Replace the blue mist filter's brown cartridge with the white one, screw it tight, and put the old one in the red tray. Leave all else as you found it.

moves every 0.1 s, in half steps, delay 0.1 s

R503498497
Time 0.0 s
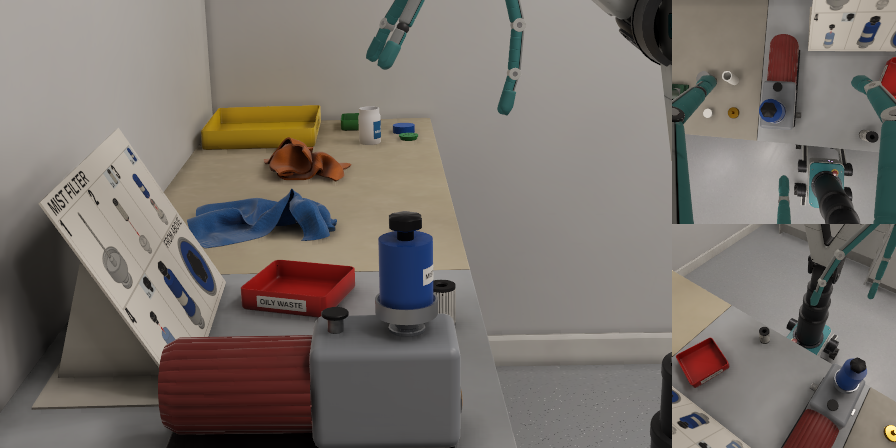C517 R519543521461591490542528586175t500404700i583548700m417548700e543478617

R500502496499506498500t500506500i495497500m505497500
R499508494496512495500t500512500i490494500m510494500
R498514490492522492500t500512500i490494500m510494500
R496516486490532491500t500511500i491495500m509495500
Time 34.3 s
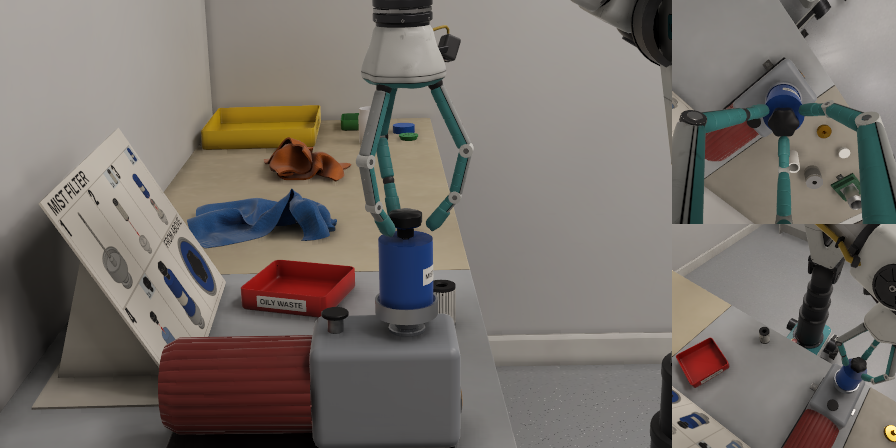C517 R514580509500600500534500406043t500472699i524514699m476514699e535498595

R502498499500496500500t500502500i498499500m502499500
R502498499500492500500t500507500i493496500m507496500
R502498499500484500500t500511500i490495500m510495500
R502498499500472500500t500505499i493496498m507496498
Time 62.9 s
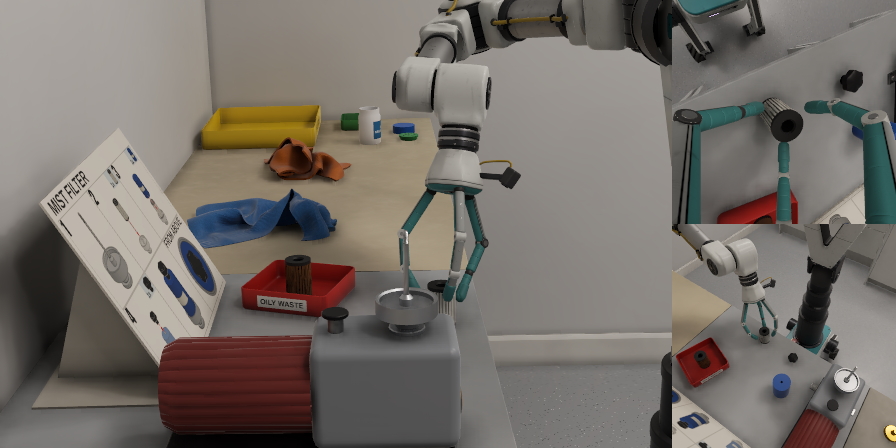C517 R531634591486593465423467445056t500466699i530518700m469517699e555550702

Rt500505500i495497500m505498500
R502498499t500505500i495497500m504498500
Rt500505500i495497500m504498500
Rt500505500i495497500m504497500
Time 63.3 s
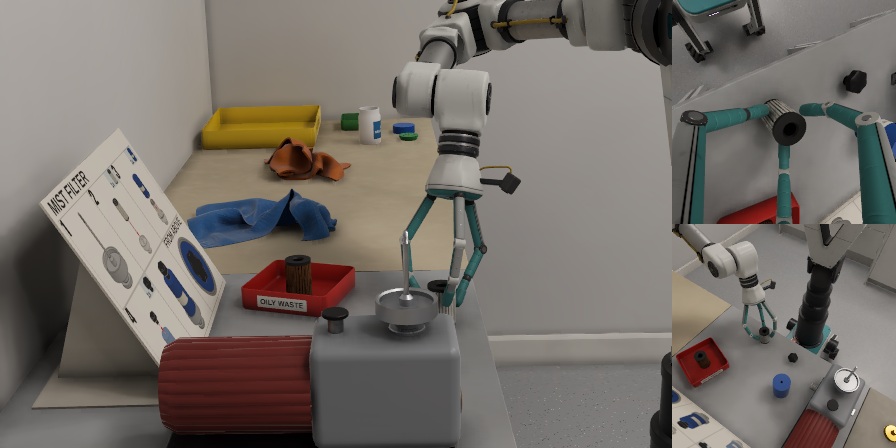C517 R531635591486593465423467445043t500473699i523514700m474515700e555551702

Rt500505500i495497500m504497500
Rt500501500i498498499m501499500
Rt500507498i490494496m509495497
R501494497t500513495i483489493m517490494
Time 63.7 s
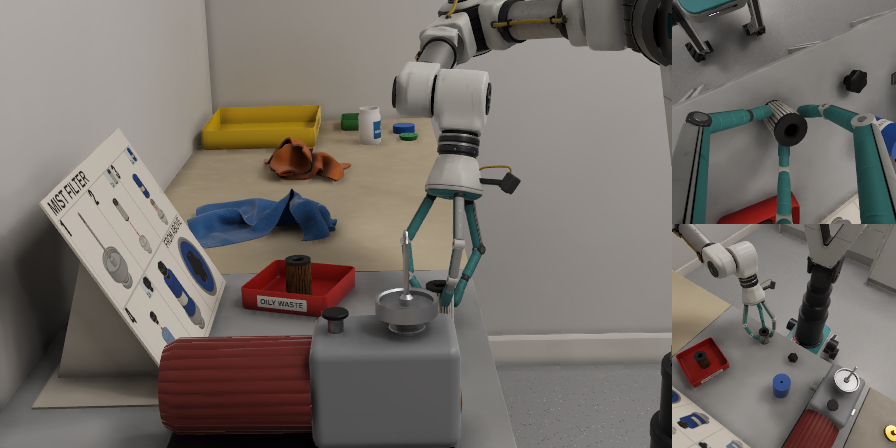C517 R531635591486593465423467445038t500476700i521513700m476514700e555551702

R503474497t500517494i478487492m522488492
R501450491
R496428469t500513496i483489494m518490494e478462483
R491416443501502502500t500510498i486491496m514491496e450456460
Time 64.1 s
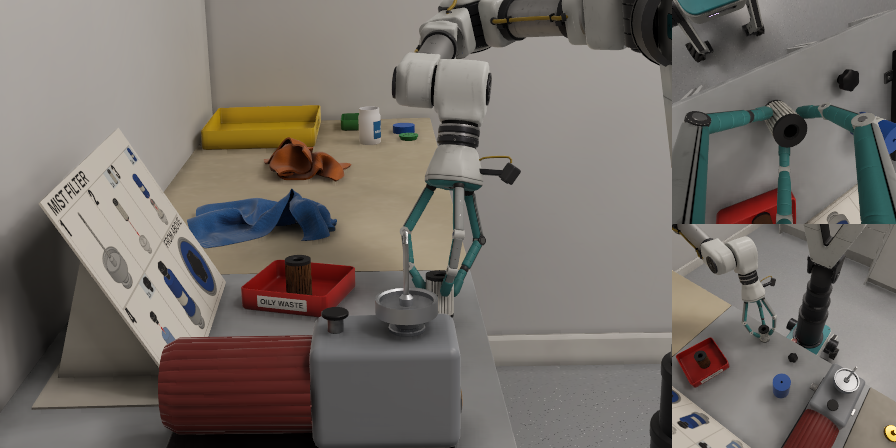C517 R531630590486593465423467445034t500478698i520512699m478513699e555549702

R487412419503504501500e428456437
R485410409503506501500e423460422
R484412402500508500500i485492495e427458416
R484412400500508500500e433452409
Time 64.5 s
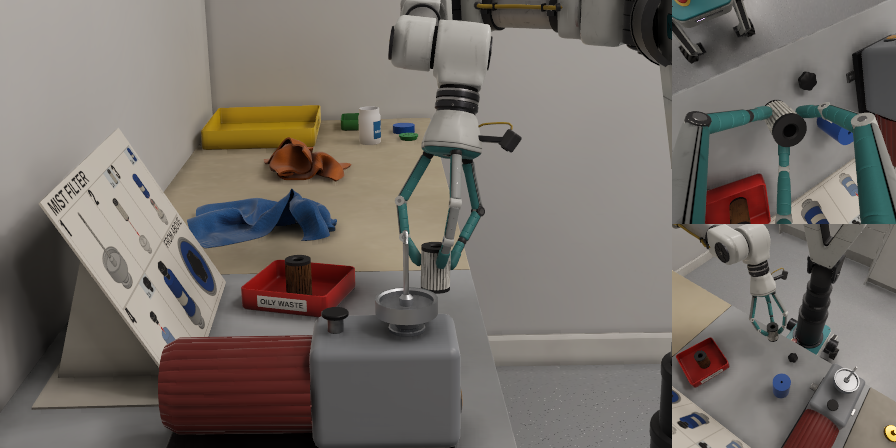C517 R528615577484593466422467447035t500477699i520511699m478513699e543541691

R484414400500510500500
R483416399500512500500
R483418399498514501500
R483418399498514501500
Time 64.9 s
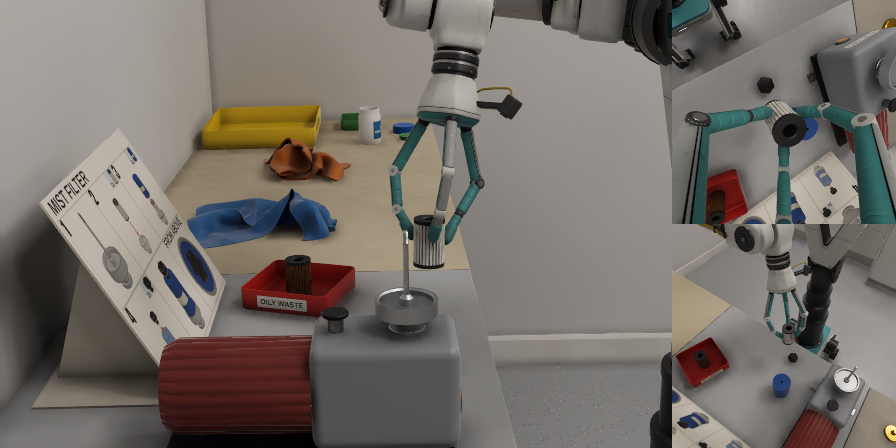C517 R525600560482593468418468452035t500477699i520512699m478513699e531532673

R485420398498514501500
R484420396498514501500
R483422394498516501500
R480422393498516501500e490444395
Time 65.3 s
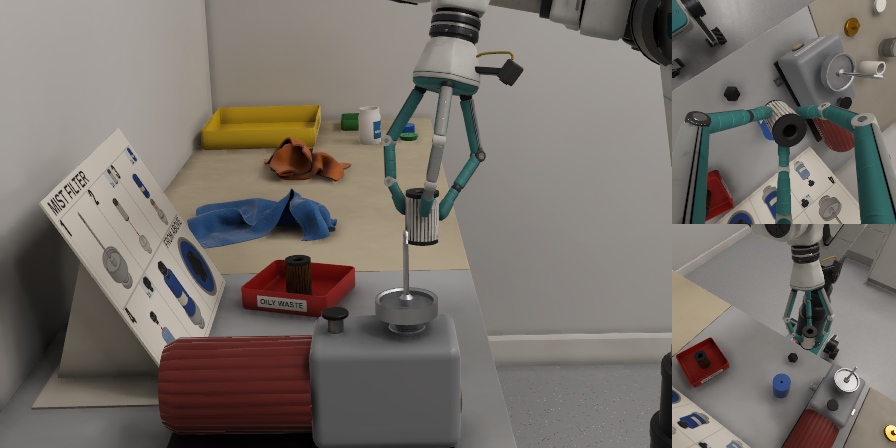C517 R521586542480593469414468460035t500477699i520512699m478513699e524523654

R482426392500514500500
R482430392498512501500
R482436392498510501500
R483446399498510501500
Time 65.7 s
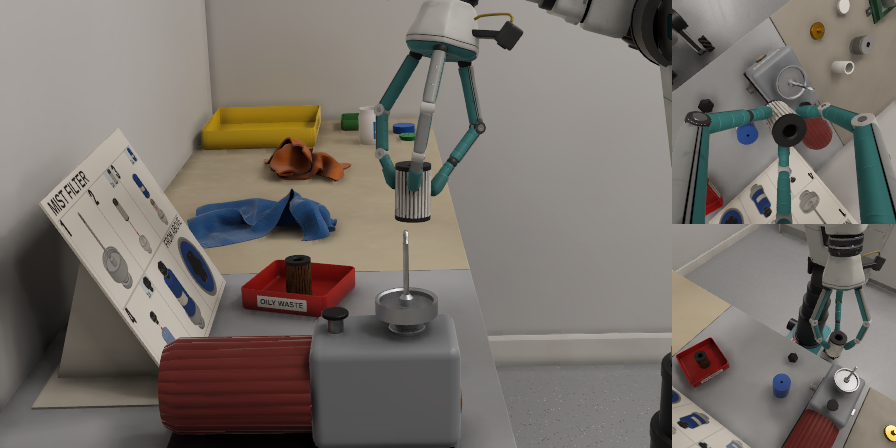C517 R517573523477593471411468467035t500477699i520512699m478513699e523514634

R486470417
R490492441498504501500
R495504467
hold
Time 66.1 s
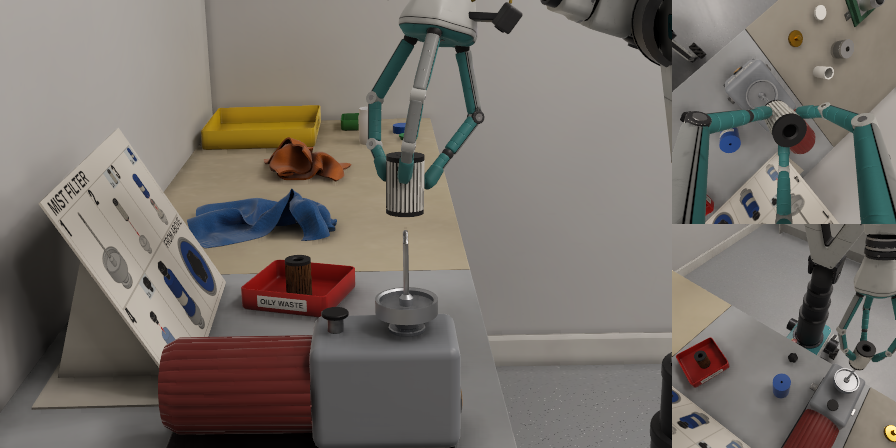C517 R514569509476593471410468471035t500477699i520512699m478513699e524510619

hold
hold
hold
hold
hold
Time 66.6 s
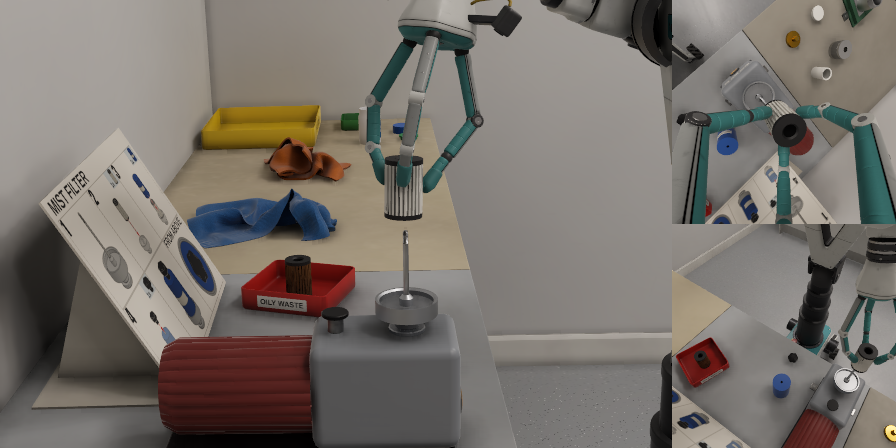C517 R514569509476593471410468471035t500477699i520512699m478513699e524511618

R502500499t500511497i486492496m515492495
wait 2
R503512497507502497500
R504526494513502494500
R503548492
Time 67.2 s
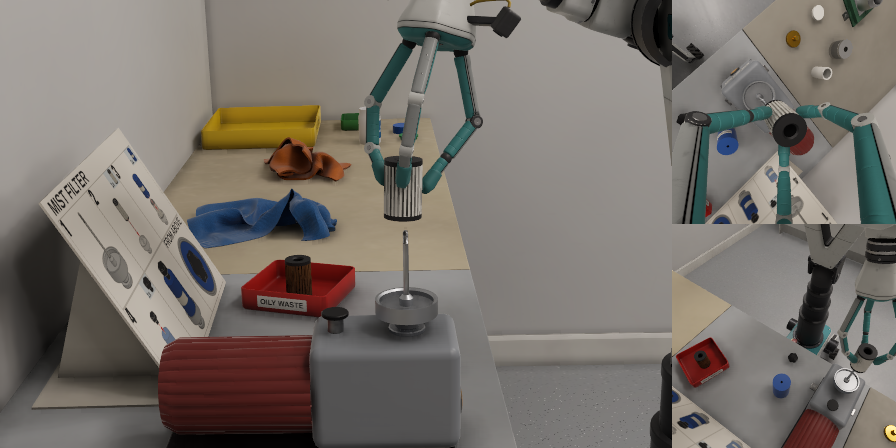C517 R514569509476593471410468471035t500477699i520512699m478513699e524511617

R502562495
R502572499
R503572501
R504566498
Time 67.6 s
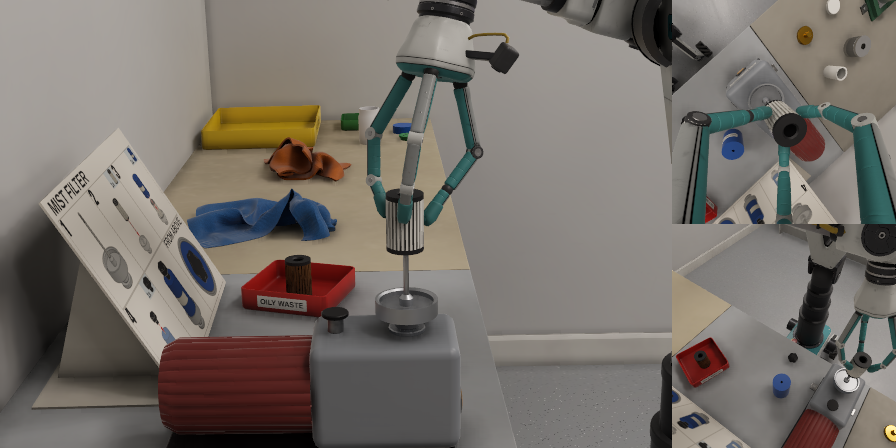C517 R514580509478595476409472470035t500477699i520512699m478513699e523515614

R503554497
R503540497
R502530499
R502524499
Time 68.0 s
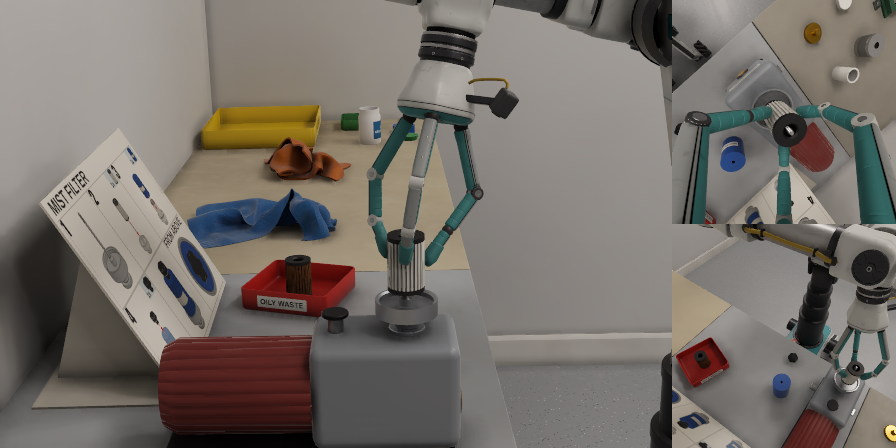C517 R514590508478595476409471470035t500477699i520512699m478513699e522520614

R502520499
hold
hold
Rt500511497i485491495m515490495
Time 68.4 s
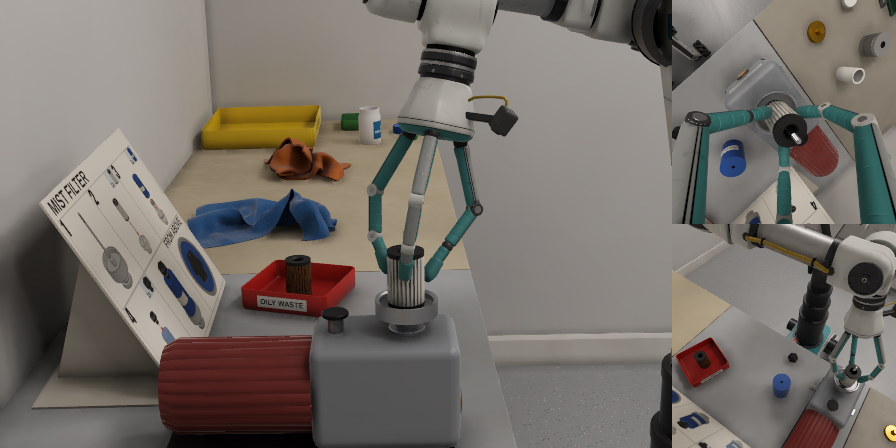C517 R514594509478595476409471470035t500477699i520512699m478513699e522522614

Rt500513496i483490494m517488494
Rt500515496i480489493m519487493
Rt500512497i484491495m516490495
Rt500504499i495497499m505497499
Rt500499500i501500500m499500500
Rt500498500i501501500m499501500
Rt500498500i501501500m498501500
R501498497t500498500i502501500m498501500
R501496497t500494500i506503500m495502500
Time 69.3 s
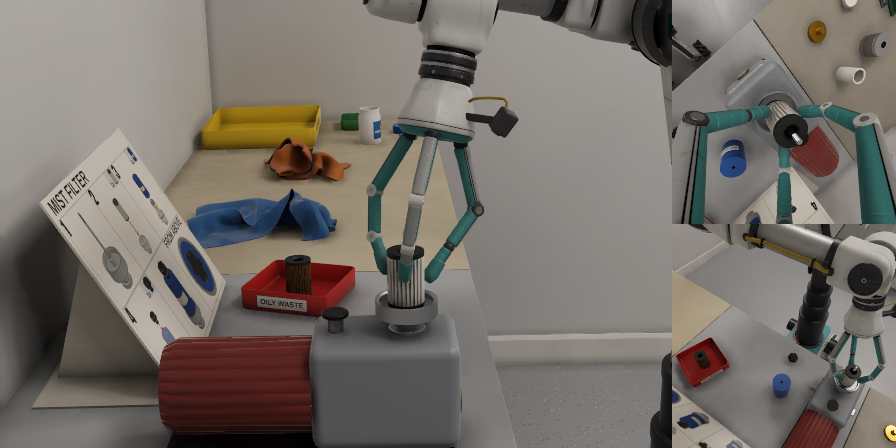C517 R514594509478595476409471470040t500475699i522514700m476515699e522522614

R503490497t500488501i510505500m491505500
R504480498t500484501i514507500m487507500
R504458498t500483500i515508500m485508500
R502436499t500485500i514508500m487507500
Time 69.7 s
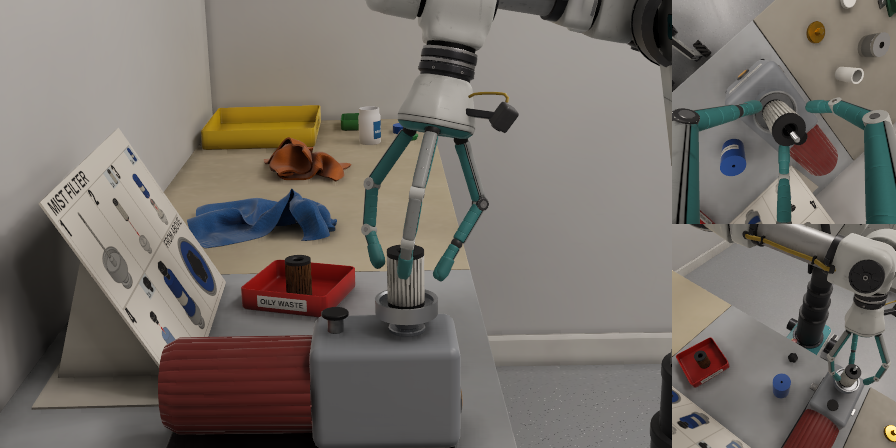C517 R514592509478595476409472470068t500460700i534520700m464521699e522522614

R499414503m493504500
R497412512500502500500i504502500
R482446545499508503500
R468498579499514503500
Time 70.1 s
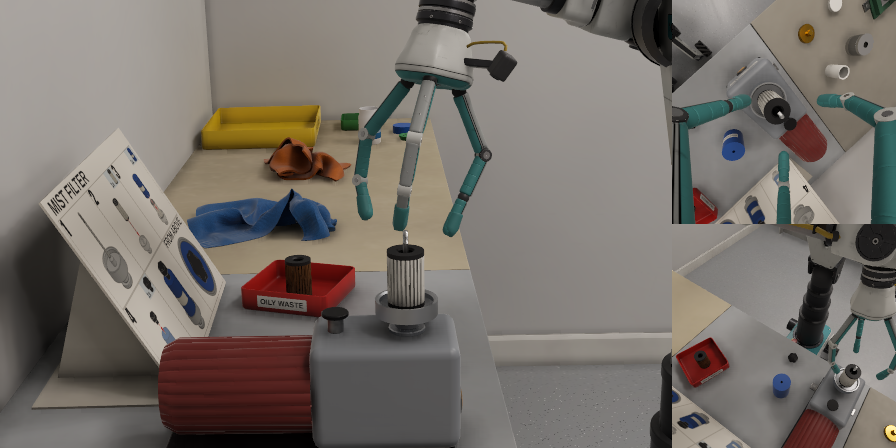C517 R514579510478595476409471471091t500448700i545526700m455526699e523516615

R458540601497518503500
R458562605495518504500
R461574602495520504500
R465582596495520504500e502536595
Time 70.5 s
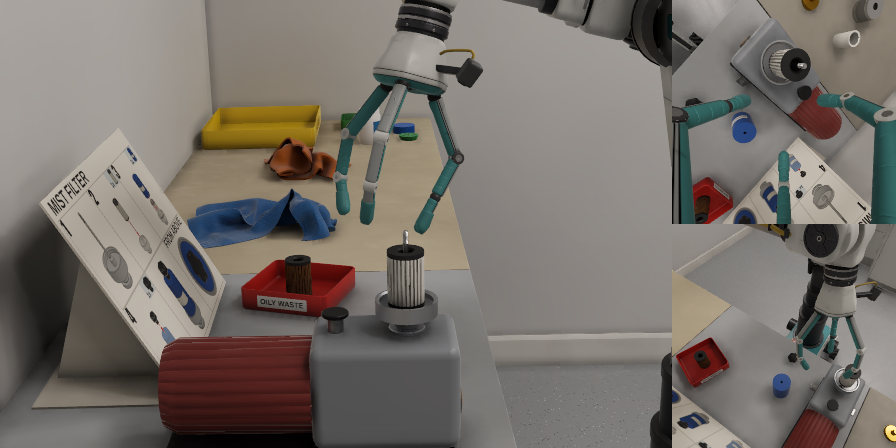C517 R506585527473593476407468481091t500448700i545526700m455526699e522517631

R466592588496520506500e504542585
R468598579496518506500e505548578
R474602566496516506500e504556561
R479602553495512504500e505554548
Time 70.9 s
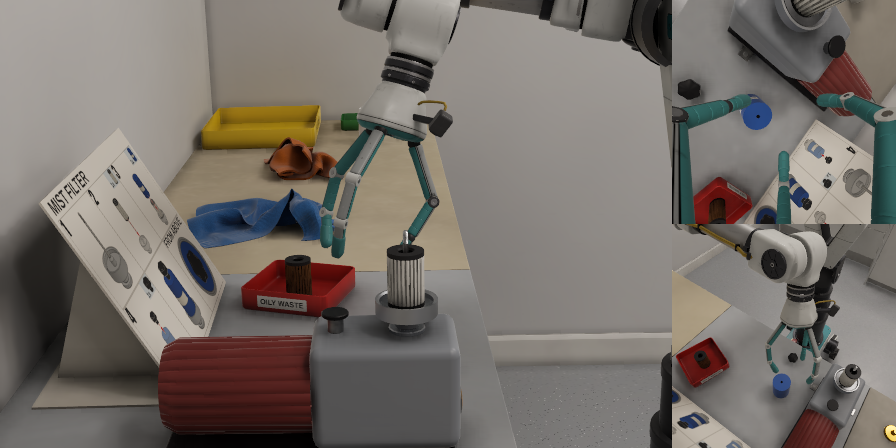C517 R499602543467592477407465493091t500448700i545526700m455526699e522525647

R488590533497508503500e503548532
R495570519499506503500
R501540506
hold
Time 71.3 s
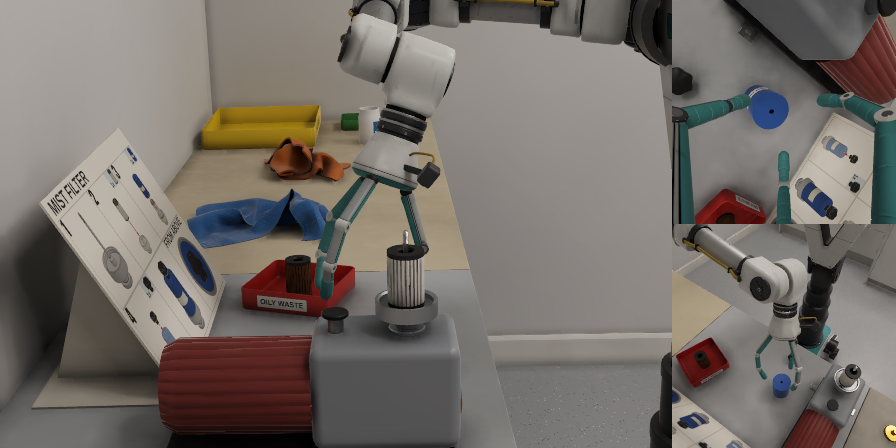C517 R497617549464591477407463499091t500448700i545526700m455526699e523533653

hold
hold
R501520497t500503500i498499500m503499500
R500544496500498500500t500505500i496498500m504498500
R503564497t500505500i496498500m504498500
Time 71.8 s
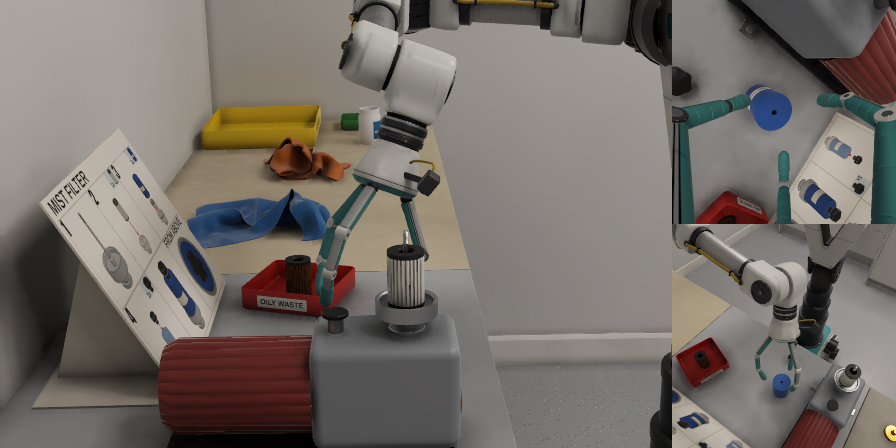C517 R497620549464591477407463499089t500450700i544526700m456525699e522536653

R503564497t500505500i496498500m504497500
R504554498t500505500i496498500m504497500
R501538497t500505500i496497500m504497500
R501522497t500505500i496497500m504498500
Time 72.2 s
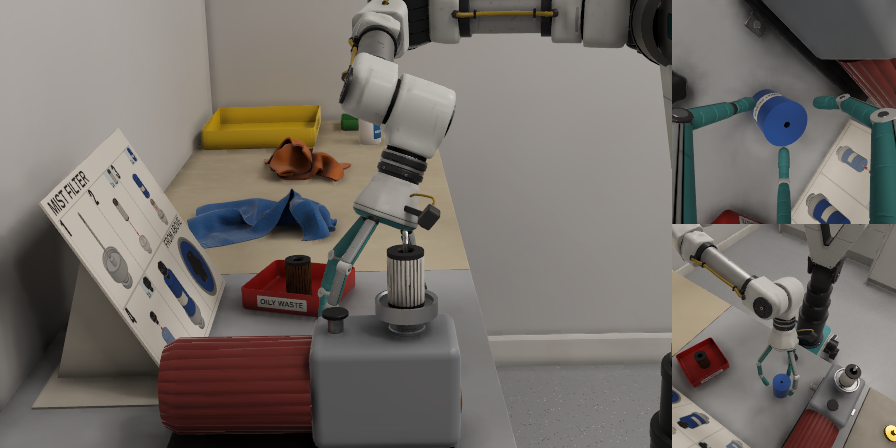C517 R497630549465591477407463498078t500456700i540523700m461522699e522541652

Rt500505500i496497500m504498500
Rt500505500i495498500m504498500
Rt500505500i495498500m504498500
Rt500505500i495498500m504498500
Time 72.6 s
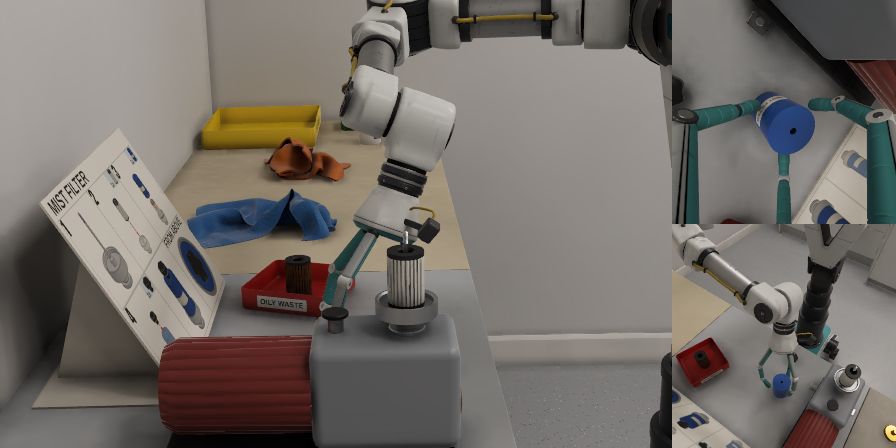C517 R497633549464590477407463498066t500462700i535520700m465520699e522543651

Rt500505500i495497500m504498500
Rt500505500i495497500m504498500
R502494499t500503499i496498499m504498499
R502472499t500510497i488492496m513492497
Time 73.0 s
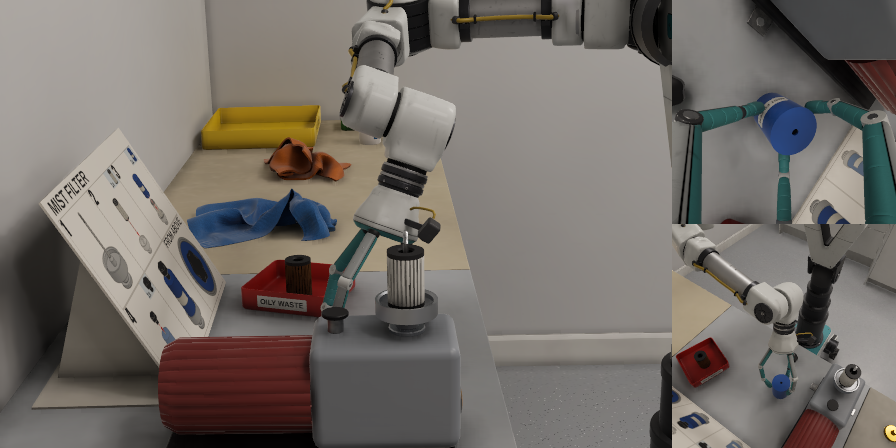C517 R497633549465591477407463498057t500466700i530518700m469518700e522543651

R502444499t500517495i479487493m521487494
R502410495500498500500t500518495i477488493m524486493
R505388491500496500500t500517496i478489494m525486493
R506374484500494500500
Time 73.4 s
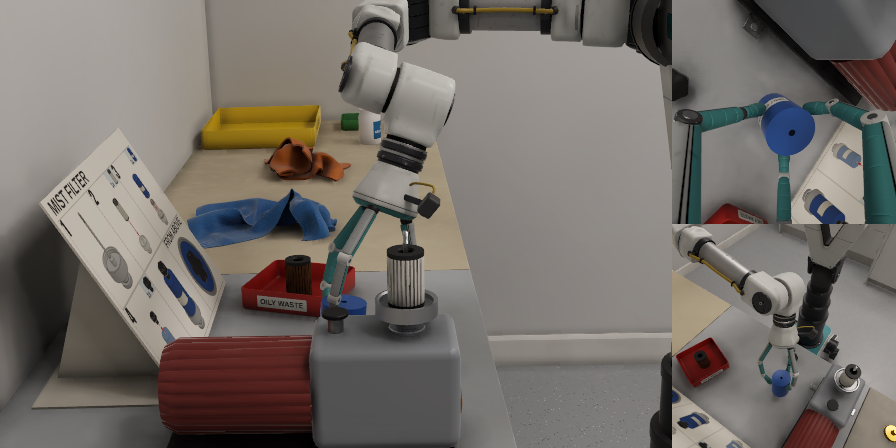C517 R497622549465591476407463498053t500469698i528516699m469518699e522538652

R510368478499492498500
R515368470499490498500
R518370460499490498500
R522374449500488500500
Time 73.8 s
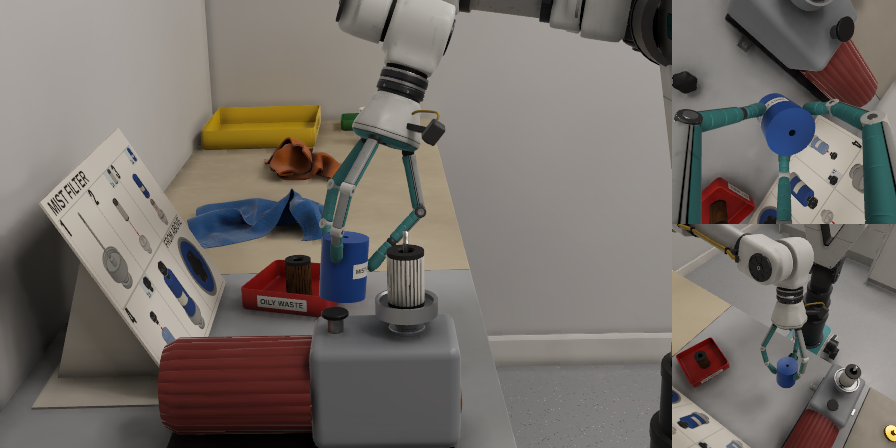C517 R498600545467591474407464494053t500469698i528517699m469518699e523527652

R525378441500488500500
R530384433500486500500e504442453
R535392424498484501500e505442441
R539402414501484502500e504450429
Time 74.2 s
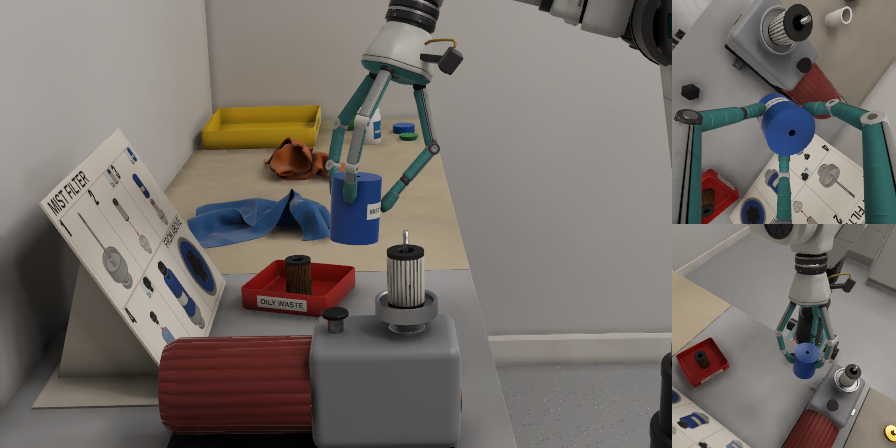C517 R503579535469591472408464486053t500469698i528517699m469518699e524517645

R542414404501484502500e504460418
R543434397501484502500e505470409
R544456399501484502500i478490494m524485492e506478413
R537488419499488503500e505488430
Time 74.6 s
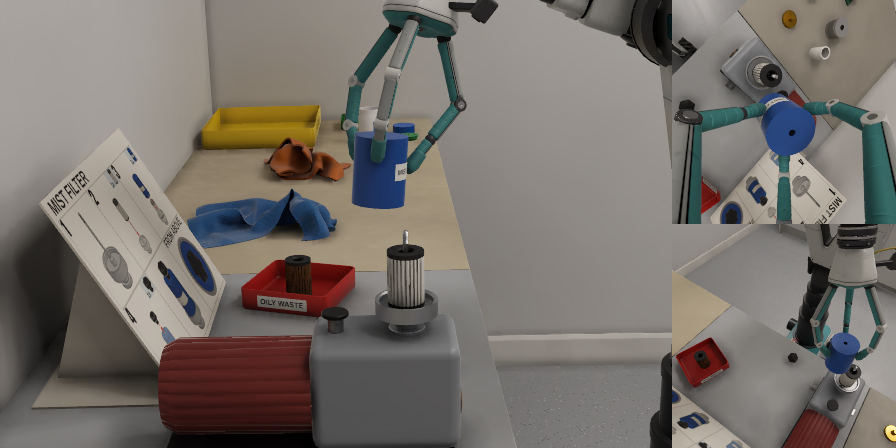C517 R510565518471591469410464477053t500469698i528517699m469518699e525508630

R527514445e501502456
R512520473e497512482
R506512489498498501500e496512495
hold
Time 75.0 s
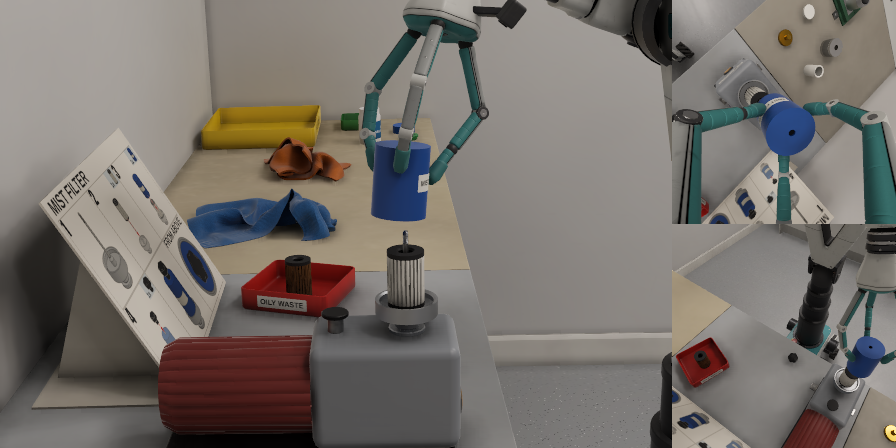C517 R514566509472590468411463473053t500469698i528517699m469518699e525507620

hold
hold
R502506499506500493500
R503514497512500488500
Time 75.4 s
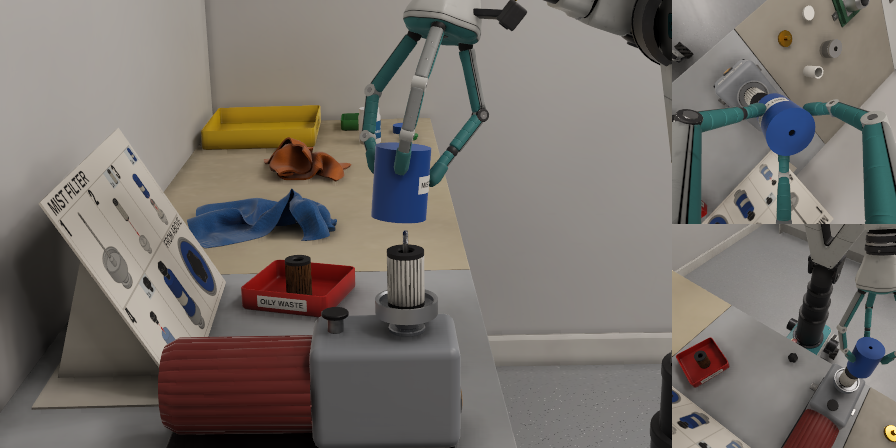C517 R514566508472590467411463473053t500469698i528517699m469518699e525508620

R503532497513500486500
R504548494511500489500
R503564497
R504574498
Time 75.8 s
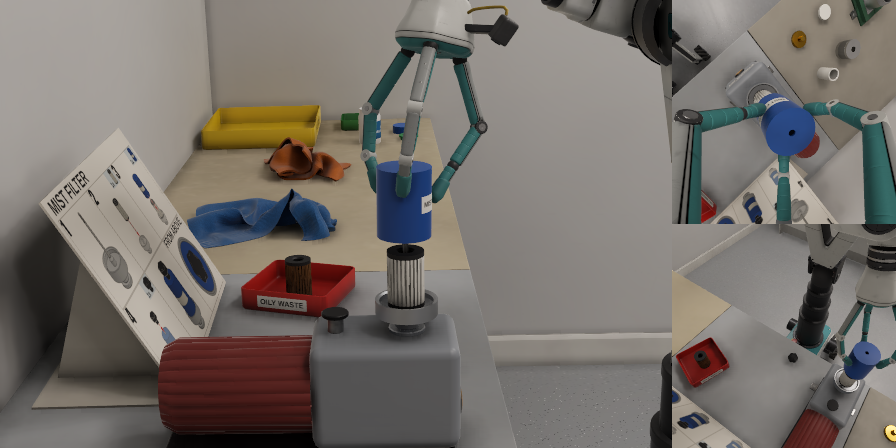C517 R514573509479594474409472471053t500469698i528517699m469518699e524511616

R504574498
R504568498
R503550497
R504536498
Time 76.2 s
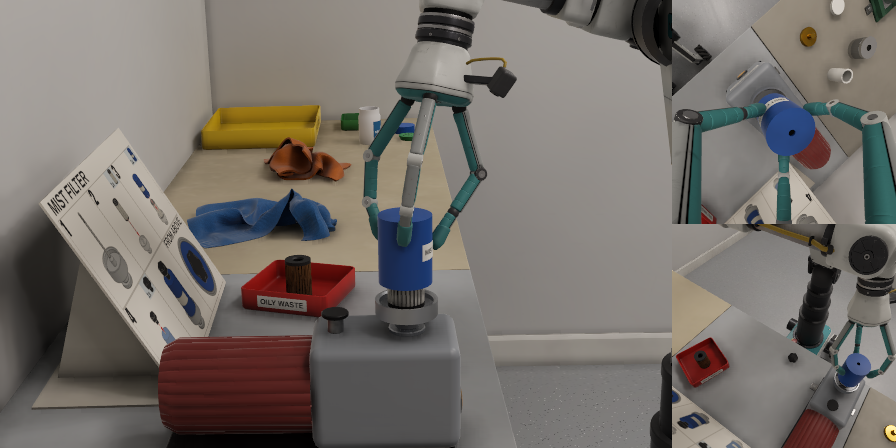C517 R515586509480594474409472471053t500469698i528517699m469518699e523517616

R502526499
R502522499
hold
hold
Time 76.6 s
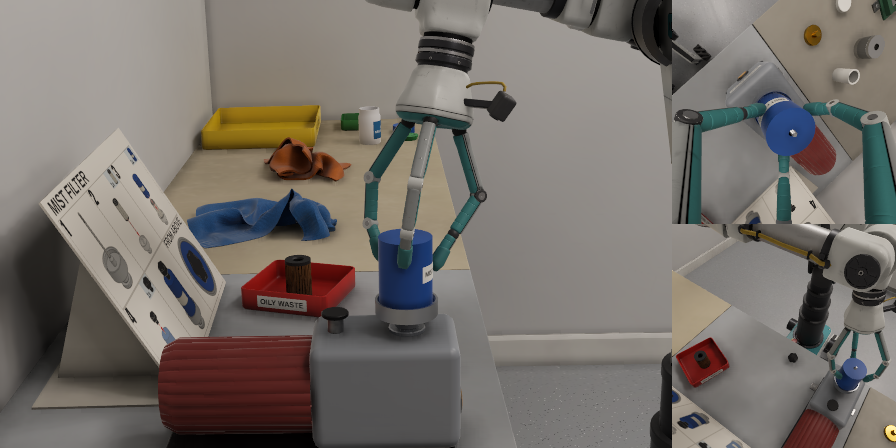C517 R514591509480594474409472471053t500469698i528517699m469518699e522520616

Rt499515497i478490495m524486493
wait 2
Rt500507499i489495498m513493497
Rt500499500i500499500m500499500
R501500497502500499500i501500500m499500500
Rt500498500i501501500m499500500
Rt500498500i501501500m499501500
